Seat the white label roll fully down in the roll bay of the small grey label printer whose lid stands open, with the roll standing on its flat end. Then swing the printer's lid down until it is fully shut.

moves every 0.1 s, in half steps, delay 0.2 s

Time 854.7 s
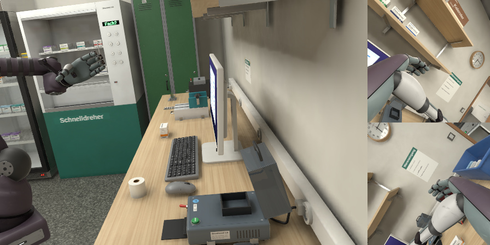C518 R378545343568487572573501431114t515476637i521609641m504609641r487610636l472611618e263511374 L414521486533495406414539468114t515524637i521391641m504391641r487390636l472389618e300518485

hold
L508510510500502498500
L518528524498504498500t500499500i500501500m500501500r500501500l500501500
L537550543496508496500t500497501i500502500l500501501
L551572561496510494500t500493502i500504501m500502500r500503500l500502501
L561590571496510492500t500499501i500502500m500502500r500502500
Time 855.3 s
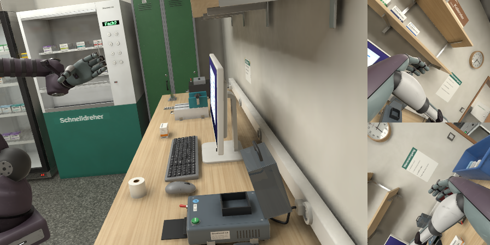C518 R378545343568487572573501431114t515476637i521609641m504609641r487610636l472611618e263512374 L416524489531494405414540469114t515523638i521392641m504391640r487391636l472390619e304517491

R500498502 L565600575498510492500t500500501i500502500m500503500r500503500l500502501e644482607
L565606573502510494500
L565610571506510496500t500498501l500502501
L559606563510508498500t500496502i500502500m500501500r500502500
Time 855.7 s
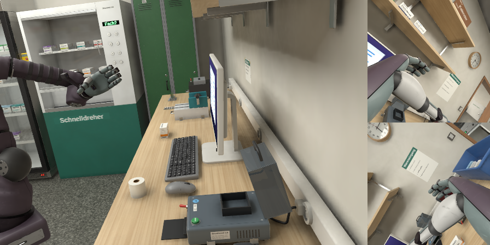C518 R378545344568487572573501431114t515476637i521609641m504609641r487610636l472611618e263512374 L426539501525491404414543474112t515522638i521395641m504394640r488394636l472392620e324514508

L551600553514506502500t500499501m500502500
L545596545516504502500t500499500i500503500m500503500r500503500l500502501
L543602541522502506500t500496501m500502500
L541610539528500509500t500497500i500503500m500503500r500503500l500502500
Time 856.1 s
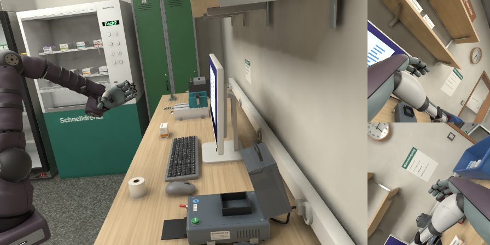C518 R378545344568487572573501431114t515476637i521609641m504609641r487610636l472611618e263512374 L434555510521496402413545480108t515519639i521397641m504396640r488396636l472394620e348515518

L537614533534496513500t500493502i500503500
L532614525540494517500t500499500m500503500r500502500l500502499
L524604516544492519500t500495502i500503500
L518594506546492521500t500502499i500501500m500502500r500502500l500502500
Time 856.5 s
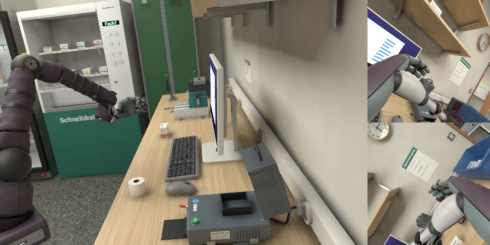C518 R378545344568487572573501431114t515476637i521609641m504609641r487610636l472611618e263512374 L441574516521513403410542486098t515513641i521400641m504399640r488399636l472396621e354521527

L510582496546490523500i500501500m500502500
L504574490544490523500t500503498i500501500m500502500r500502500l500502500e549464431
L500566484544490523500t500501500i500502500
L498562480542490525500t500493502i500506500m500503500r500502500
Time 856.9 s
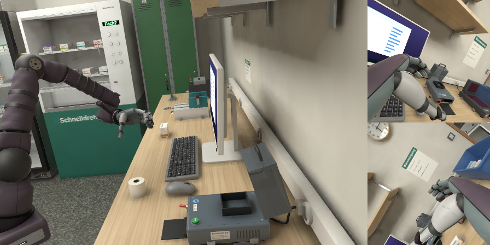C518 R378545344568487572573501431114t515476637i521609641m504609641r487610636l472611618e263512374 L443589516523539411406534491098t515514640i521402641m504402640r488401636l472399621e360518522

L496558476542490525500t500498500i500501500m500501500l500501500e613466356
L493558472542490525500t500492501i500503500m500502500r500502500
L493554470542490525500t500503499i500499500l500501500
L491550468540488525500t500497501i500505500m500503500r500502500l500501500
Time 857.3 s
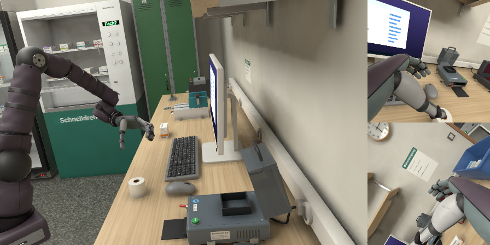C518 R378545344568487572573501431114t515476637i521609641m504609641r487610636l472611618e263512374 L443600514520561423403523492090t515510641i521405641m504404640r488403636l472401620e375512502

L489544466540488525500t500502498i500499500m500501500r500501500l500501500
L487540466538490523500t500499500i500502500m500501500r500501500l500501500
L489532470534492521500t500502499i500498500
L490524476528494517500t500501499i500499500
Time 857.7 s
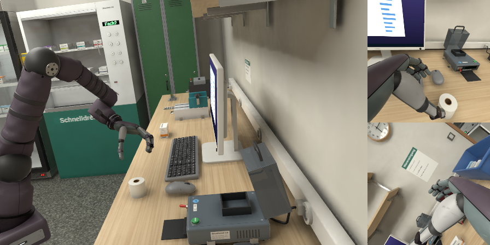C518 R378545343568487572573501431114t515476637i521609641m504609641r487610636l472611618e263512374 L441609509515579440401511490088t515509640i521407641m504406640r488404636l472402621e393516474

L494514486
R498498502
hold
hold
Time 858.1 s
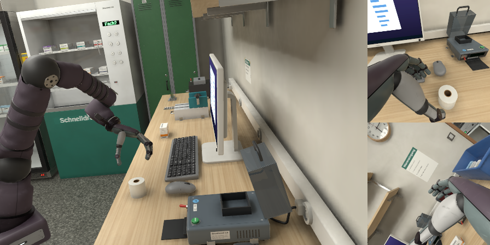C518 R378545343568487572573501431114t515476637i521609641m504609641r487610636l472611618e263512374 L440613507510586450401505488089t515510639i521406641m504406640r488405636l472402621e397520461

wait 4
L496498500
hold
hold
hold
L500516490t500498500r500503500l500503500
L502534476t500492501i500503500m500502500r500506500l500506500
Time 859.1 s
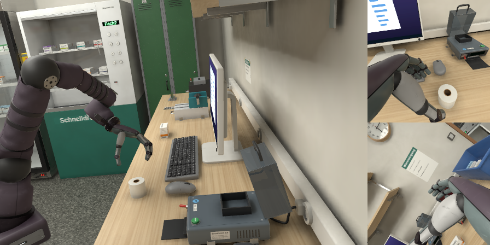C518 R378545343568487572573501431114t515476637i521609641m504609641r487610636l472611618e263512374 L440613507510586451401505488090t515510639i521406641m504406640r488405636l472402621e397520461

L503550464t500495500i500504500m500505500r500505500l500505500
L505556458t500495500i500504500m500505500r500505500l500505500e512510490
L505560456t499497500i500505500m500505500r500505500l500504500e516512492
L507560456t500495500i500505500m500505500r500505500l500505500e516512496
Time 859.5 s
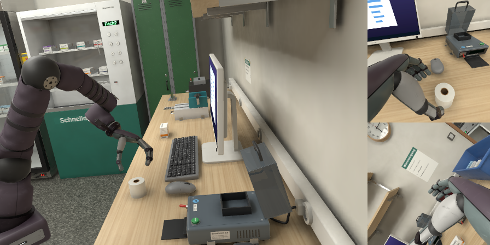C518 R378545343568487572573501431114t515476637i521609641m504609641r487610636l472611618e263512374 L441619502510586450401505488079t515504640i521410641m504410640r488410636l472408621e397520460

L505552462i500505500m500505500
L503542470t500497500i500502500m500501500
L502526480t500488500i500506499m500503499
L500514490t500497501i500502500m500501500
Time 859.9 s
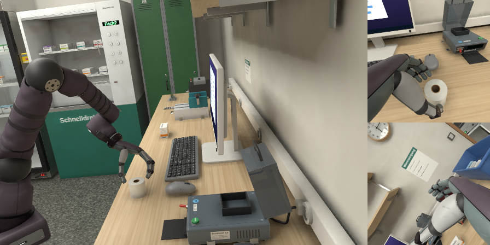C518 R378545343568487572573501431114t515476637i521609641m504609641r487610636l472611618e263511374 L442628496510586450401505488069t515499640i521415641m504415641r488415636l473413620e400522460

Lt500491500i500506500m500504500
Lt500506500i500505501m500505501r500506500l500506500
Li500505500m500511500r500512500l500511500
Li500500499m500505500l500505500
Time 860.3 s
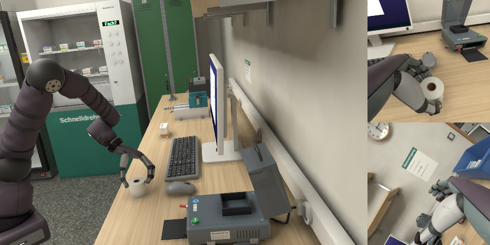C518 R378545343568487572573501431114t515476637i521609641m504609641r487610636l472611618e263511374 L442630494510586451401505488058t515493640i521421641m504419640r488417636l473415621e400522460

Li500498500m500505500r500505500l500505500
Lt500492500i500505500m500501500r500501500
Lt501476498i500514498m500505498
Lt502462494i499521495m500508497r500502500l500503500
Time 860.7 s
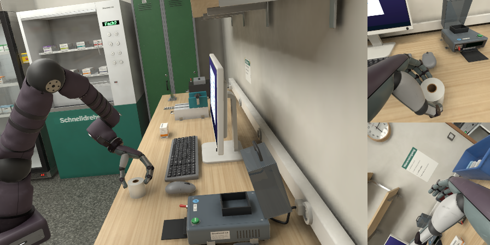C518 R378545343568487572573501431114t515476637i521609641m504609641r487610636l472611618e263511374 L442630494510586451401505488059t515497640i521422641m504426641r488426636l473423621e400522460

Lt502464493i499520494m500511496
Li499522494m500514496r500505500l500505500
Lt502469495i499521495
Lt502472495i499519495m500513497
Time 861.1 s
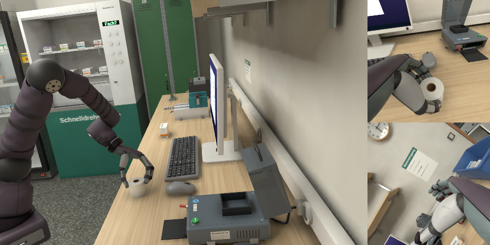C518 R378545343568487572573501431114t515476637i521609641m504609641r487610636l472611618e263511374 L442630494510586451401505488051t515491640i521425641m504425640r488429636l473427621e400522460

Lt501475496i499517496m501512497
Lt501478497i499515497m501510498
Lt501481497i499513497m501509498
Lt501483498i499512498
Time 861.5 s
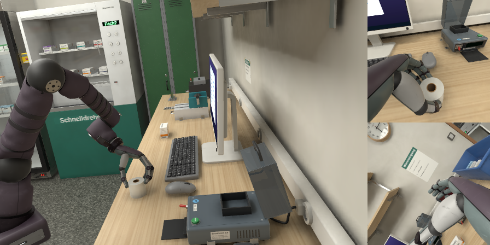C518 R378545343568487572573501431114t515476637i521609641m504609641r487610636l472611618e263511374 L442630494510586451401505488052t515492640i521425641m504425641r488432636l473429621e400522460

L498494500500498500500t500486498i500511498m500508498
L502472498500494500500t500487499
L508444492500490500500t500488499i499510498
L518410482500482500500i499510498m500507498
L529386469500476500500t500488499i499509498
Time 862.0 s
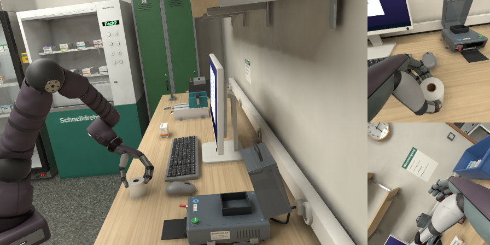C518 R378545343568487572573501431114t515476637i521609641m504609641r487610636l472611618e263511374 L442628494511586451401505486053t515493640i522425641m504425641r488432636l473429621e398522457

L545380453500468500500t500489499
L563388437500464500500e425546337
L581410420500460498500e429564341
L592434410500458498500e435578355
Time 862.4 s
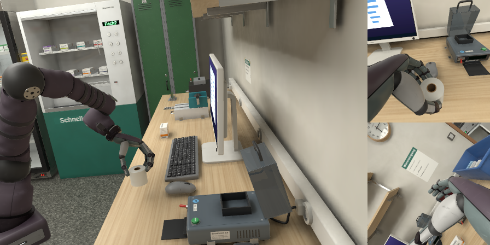C518 R378545343568487572573501431114t515476637i521609641m504609641r487610636l472611618e263512374 L448612489517587453404504473053t515493640i521425641m504425641r488432636l473429621e388525434

L600460402498456498500e444586371
L606480398498458498500e454594387
L608492396500458498500e464600401
L610498396500458498500e476608412
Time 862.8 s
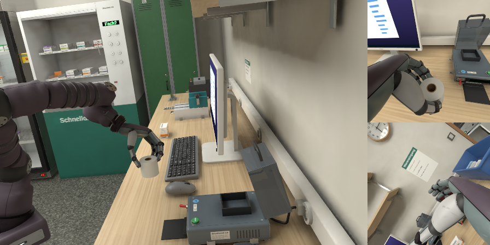C518 R378545343568487572573501431114t515476637i521609641m504609641r487610636l472611618e263511374 L463602476527587458412504452053t515493640i521426641m504425641r488432636l473429621e379537413

L610500396500458498500e489614424
L610502396500458498500e501622436
L610502396500458498500e513626448
L606502398500460498500e525624462
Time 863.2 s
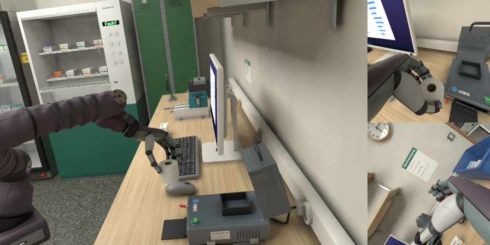C518 R378545343568487572573501431114t515476637i521609641m504609641r487610636l472611618e263511374 L481602460535587465425504434053t515493640i521426641m504425641r488432636l473429621e377554400

L594502412500464498500e530608475
L575504429500472498500e530586487
L547502455498482498500e524558496
L524500478498490498500e512530498
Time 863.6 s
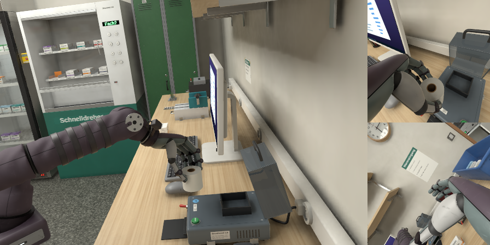C518 R378545343568487572573501431114t515476637i521609641m504609641r487610636l472611618e263511374 L498602445542587474440504420053t515493640i521426641m504425641r488432636l473429621e381572395

hold
hold
hold
hold
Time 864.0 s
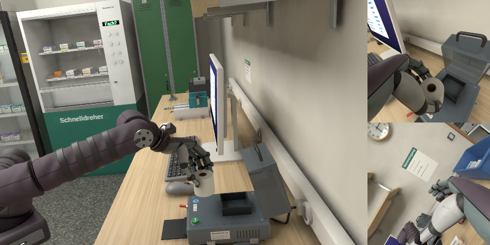C518 R378545343568487572573501431114t515476637i521609641m504609641r487610636l472611618e263511374 L502602441544587476446504416053t515493640i521426641m504425641r488432636l473429621e382575395

hold
hold
L500496502
L500496504
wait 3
L522500496
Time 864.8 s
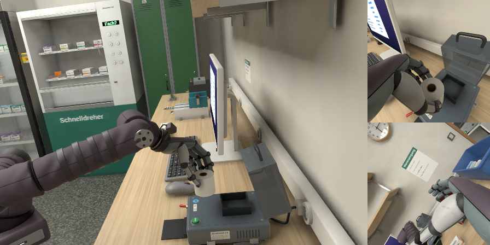C518 R378545343568487572573501431114t515476637i521609641m504609641r487610636l472611618e263511374 L503602441544587476446504416053t515493640i521426641m504425641r488432636l473429621e383575395

L548502489
L578504485
L594508482
L590520482e573528537
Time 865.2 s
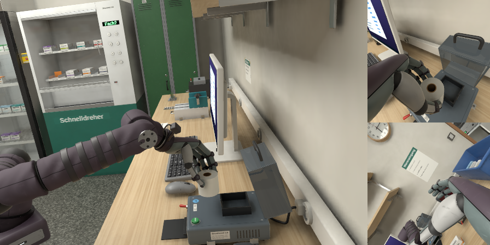C518 R378545343568487572573501431114t515476637i521609641m504609641r487610636l472611618e263511374 L508603439544587476445504416053t515493640i521426641m504425641r488432636l473429621e387576397

L576534485
L550546489
L526552494
L510546498
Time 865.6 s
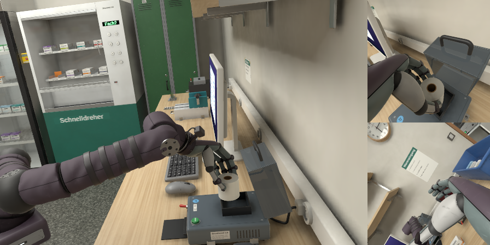C518 R378545343568487572573501431114t515476637i521609641m504609641r487610636l472611618e263511374 L521607437543587476445504416053t515493640i521426641m504425641r488432636l473429621e397580402

L502536500
L500526502
L498518502
L498510502
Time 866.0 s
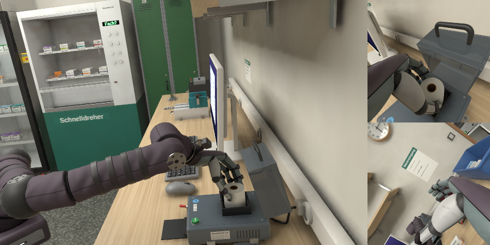C518 R378545343568487572573501431114t515476637i521609641m504609641r487610636l472611618e263511374 L523614436544587476445504416053t515493640i521426641m504425641r488432636l473429621e397583402

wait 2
Lt499491499i499507499m501505499
Lt500497500i500502500m500502500
Lt500501500i500499500m500499500r500499500l500499500
Lt500503500i500497500m500497500r500496500l500496500
Lt500505500i500495500m500495500r500494500l500494500
Lt499510499i500489499m500488499r500483500l500485500
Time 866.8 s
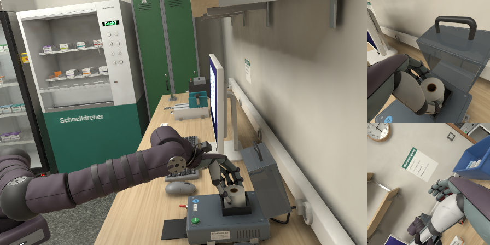C518 R378545343568487572573501431114t515476637i521609641m504609641r487610636l472611618e263511374 L523615436544587476446504416056t516495640i521424641m504424641r488431636l473429621e397584402

Lt499507500i500491500m500491500l500487500
Lt500503500i500495500m500495500l500489500
L496494502t500499500
L486474506
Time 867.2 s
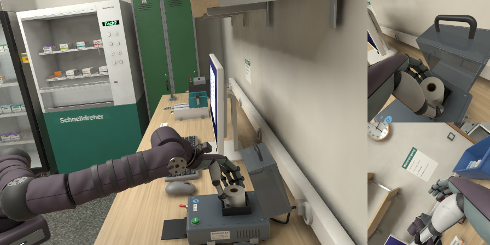C518 R378545343568487572573501431114t515476637i521609641m504609641r487610636l472611618e263511374 L523616436544587476445504416075t515504640i521414641m504413640r488415636l473414621e397584402

L472450511502502498500t500499500r500502500l500502500e486480492
L462422511508510496500t500494500i500503500m500502500l500502500
L458406511516518496500t500495500i500505500m500505500r500504500l500504500
L464406505522526494500i500502500m500501500l500503500
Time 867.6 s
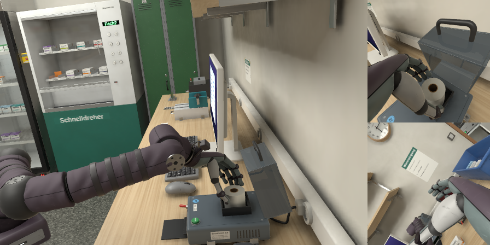C518 R378545343568487572573501431114t515476637i521609641m504609641r487610636l472611618e263511374 L521611437544586476445505417073t515502640i521414641m504414641r488415636l473412621e395581401

L474412500528532491500t500486500i500508499m500505499r500505500l500505500e466454491
L480420498530536489500t500498500i500504500m500504500e468458493
L484426498532538489500t500499500i500505500m500505500r500505500l500505500e472458497
L486426496534540489500t500503499i500502500m500504500e474452500
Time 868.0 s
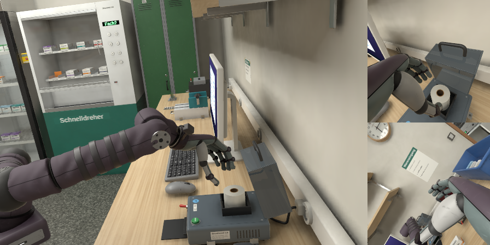C518 R378545343568487572573501431114t515476637i521609641m504609641r487610636l472611618e263511374 L516597438544587480434517427057t515491640i521421640m504418640r488419636l473417621e389573399

L488426496534540489500i500505500m500505500r500505500l500505500e476446504
L494430496534540489500t500498500m500505500e480444508
L502434494532538489500t500498500i500505500m500505500r500505500l500505500
L518440494532538489500t500498500m500504500
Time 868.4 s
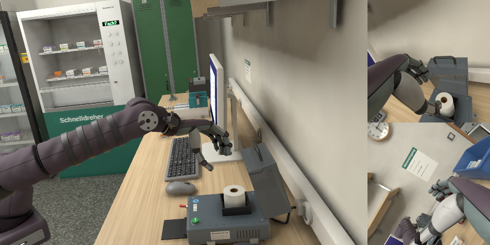C518 R378545343568487572573501431114t515476637i521609641m504609641r487610636l472611618e263511374 L514586437546588487422532447053t515493639i521425641m504424640r488425636l473422621e385565399

L534446493532538489500t500497500i500505500m500505500r500505500l500505500
L552454493532540489500t500497500m500504500l500504500
L568462493532540489500t500491500i500505500m500505500r500505500l500505500
L580472491532538489500t500499500i500501500m500501500r500504500l500504500e559476551
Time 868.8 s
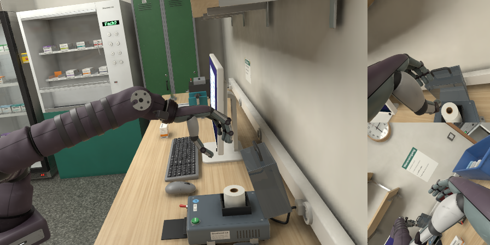C518 R378545343568487572573501431114t515476637i521609641m504609641r487610636l472611618e263511374 L517577436548587492415544471044t515490639i521431641m504430640r488430636l473427621e387556403

L586484490528536489500t500490499i500506498m500503499r500505500l500505500e567492553
L582510492522526492500t500496500i500504500m500504500e567508545
L570536495514518494500r500503500l500503500e557520533
L554548497t500497501i500502501m500503501
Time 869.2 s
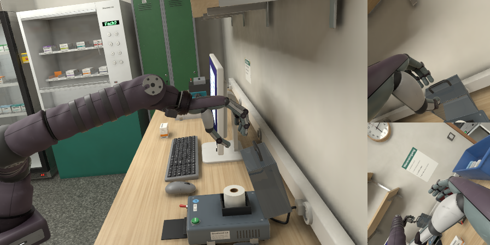C518 R378545343568487572573501431114t515476637i521609641m504609641r487610636l472611618e263511374 L530573435551586497414551497032t515482639i521436640m504434640r488436636l473433621e396554411

L540550499t500493499i500502499m500501500
L524534500t500497500i500501500m500501500
Lt500494499i500504499m500503499
L502506500t499502501i500499501m500501500
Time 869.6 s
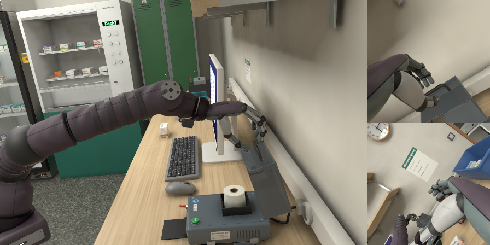C518 R378545343568487572573501431114t515476637i521609641m504609641r487610636l472611618e263511374 L539580434552585498415552504023t516476639i521439640m504438640r488438636l473435621e402557414

hold
hold
Lt500501500
L494498502t500499500i500501500r500501500l500501500
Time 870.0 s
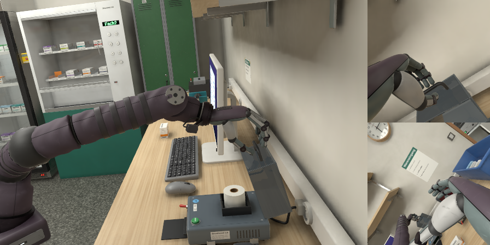C518 R378545343568487572573501431114t515476637i521609641m504609641r487610636l472611618e263511374 L540581434553585498415553504023t515477640i521439641m504439640r488438636l473435621e403557415

L474504502
L448508505m500501500
L418512506e431472463
L394516506e413468456
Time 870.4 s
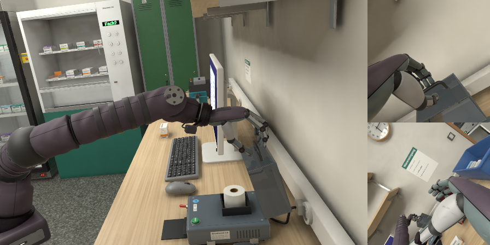C518 R378545343568487572573501431114t515476637i521609641m504609641r487610636l472611618e263511374 L537582434553585498415553504022t515476640i521439641m504439640r488438636l473436621e400556413

L382526506
L378536506
L382550506r499501500
L386560508i500501500e415500460
